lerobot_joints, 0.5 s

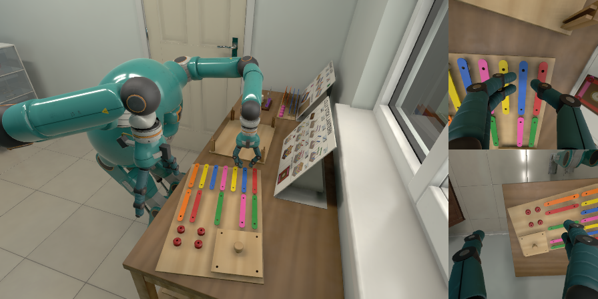R joints 116 122 -68 111 113 -104 -70, 365 -471 251, 0 0 -100, 0 100 0, 126, tips 0 -75 146, 12 74 147, -12 74 147. L joints 129 30 -92 84 -78 76 91, 499 -64 62, 0 0 -100, 98 21 0, 23, tips 0 21 146, 12 -19 147, -12 -19 147. Torso joints 346. Base. Camera 643 -831 666, -24 78 -57, 95 31 3
{"right_j1.pos": 116.2, "right_j2.pos": 122.1, "right_j3.pos": -67.5, "right_j4.pos": 110.8, "right_j5.pos": 112.9, "right_j6.pos": -103.8, "right_j7.pos": -70.0, "right_grip.pos": 100, "right_thumb_x.pos": 0.0, "right_thumb_y.pos": -74.9, "right_thumb_z.pos": 145.6, "right_index_x.pos": 11.5, "right_index_y.pos": 73.7, "right_index_z.pos": 146.7, "right_middle_x.pos": -11.5, "right_middle_y.pos": 73.6, "right_middle_z.pos": 146.7, "left_j1.pos": 128.6, "left_j2.pos": 30.2, "left_j3.pos": -92.2, "left_j4.pos": 84.2, "left_j5.pos": -77.9, "left_j6.pos": 76.1, "left_j7.pos": 91.2, "left_grip.pos": 18, "left_thumb_x.pos": 0.0, "left_thumb_y.pos": 20.8, "left_thumb_z.pos": 145.8, "left_index_x.pos": 11.5, "left_index_y.pos": -19.1, "left_index_z.pos": 146.5, "left_middle_x.pos": -11.5, "left_middle_y.pos": -19.2, "left_middle_z.pos": 146.8, "t1.pos": 345.8, "forward.pos": 0.0, "left.pos": 0.0, "turn_left.pos": 0.0}

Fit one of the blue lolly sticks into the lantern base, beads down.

{"right_j1.pos": 116.2, "right_j2.pos": 122.1, "right_j3.pos": -67.5, "right_j4.pos": 110.8, "right_j5.pos": 112.9, "right_j6.pos": -103.9, "right_j7.pos": -70.0, "right_grip.pos": 100, "right_thumb_x.pos": 0.0, "right_thumb_y.pos": -74.9, "right_thumb_z.pos": 145.6, "right_index_x.pos": 11.5, "right_index_y.pos": 73.6, "right_index_z.pos": 146.8, "right_middle_x.pos": -11.5, "right_middle_y.pos": 73.6, "right_middle_z.pos": 146.8, "left_j1.pos": 125.4, "left_j2.pos": 28.9, "left_j3.pos": -94.0, "left_j4.pos": 83.6, "left_j5.pos": -80.8, "left_j6.pos": 73.2, "left_j7.pos": 91.6, "left_grip.pos": 10, "left_thumb_x.pos": 0.0, "left_thumb_y.pos": 14.8, "left_thumb_z.pos": 145.8, "left_index_x.pos": 11.5, "left_index_y.pos": -14.1, "left_index_z.pos": 146.5, "left_middle_x.pos": -11.5, "left_middle_y.pos": -14.2, "left_middle_z.pos": 146.8, "t1.pos": 345.8, "forward.pos": 0.0, "left.pos": 0.0, "turn_left.pos": 0.0}
